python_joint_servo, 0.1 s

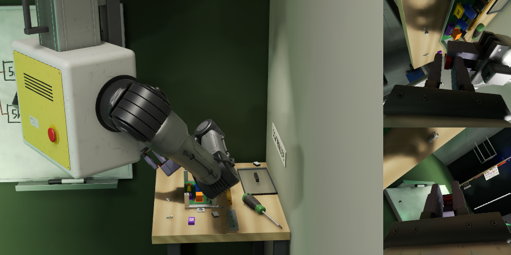R joints 44 -8 -61 63 87 -97 -65, 378 169 96, -70 35 -61, -65 -67 36, 19. L joints 18 65 -52 129 61 -38 -75, 360 194 116, 29 -65 -70, 70 -35 62, 20. Torso joints 456. Base. Camera -624 -1296 884, 56 75 -34, 80 -61 -2
right.servo_j([0.772, -0.137, -1.072, 1.099, 1.512, -1.690, -1.129])
right.gripper.move(0.019)
left.servo_j([0.311, 1.128, -0.904, 2.254, 1.073, -0.670, -1.305])
left.gripper.move(0.020)
torso.move(0.456)
base.move(0.000, 0.000, 0.000)

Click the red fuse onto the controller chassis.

right.gripper.move(0.013)
left.servo_j([0.311, 1.121, -0.906, 2.251, 1.066, -0.673, -1.301])
